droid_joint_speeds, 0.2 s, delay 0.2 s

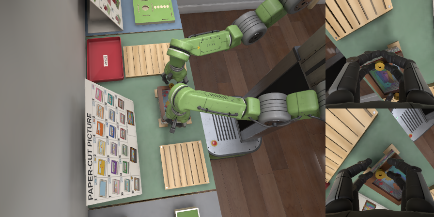R joints -17 -4 36 69 134 127 16, 474 -82 78, -2 -1 -100, -71 71 1, 34, tips 18 -25 147, 18 25 146, -18 25 147, -18 -25 147. L joints -13 0 32 69 135 126 -58, 494 101 78, -1 1 -100, 89 -45 -1, 0, tips 18 8 142, 18 -4 141, -18 -17 146, -18 18 146. Torso joints 814. Base. Camera 624 349 941, -9 -34 -94, -99 13 5

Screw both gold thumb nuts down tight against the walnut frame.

[0.00, 0.00, 0.00, 0.00, 0.00, 0.00, 0.00, 0.73, 0.000, 0.000, 0.000, 0.000, 0.000, 0.000, 0.000, 0.000, 0.000, 0.000, 0.000, 0.000, -0.01, 0.01, 0.00, -0.01, -0.01, 0.00, -0.03, 1.00, 0.000, 0.006, 0.000, 0.000, 0.000, 0.000, 0.000, 0.000, 0.000, 0.000, 0.000, 0.000, 0.000, 0.000, 0.000, 0.00]
